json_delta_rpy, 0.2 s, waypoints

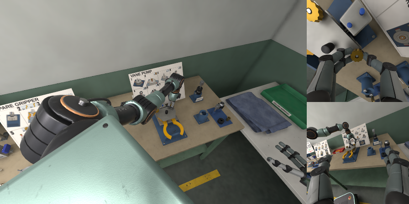R 601 -176 1147, 16 97 -16, 92 -21 -33, 126, tips 0 -75 146, 12 74 147, -12 74 147. L 599 368 971, 0 0 -100, 94 34 0, 20, tips 0 19 144, 12 -19 146, -12 -18 145. Base. Head 46 51. Camera 110 55 1701, 44 45 -77, 72 -70 0

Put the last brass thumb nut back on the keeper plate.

{"right": {"position": {"x": -0.4, "y": -0.2, "z": 0.2}, "rotation": {"roll": 0.0, "pitch": -0.1, "yaw": 0.0}}, "left": {"position": {"x": -1.2, "y": 0.2, "z": 0.6}, "grip": 0.13, "thumb": {"thumb_x": 0.0, "thumb_y": 1.4, "thumb_z": 0.3}, "index": {"index_x": 0.0, "index_y": -0.8, "index_z": 0.1}, "middle": {"middle_x": 0.0, "middle_y": -0.9, "middle_z": 0.0}}, "base": {"forward": -0.2, "left": 0.0, "turn_left": 0.0}}
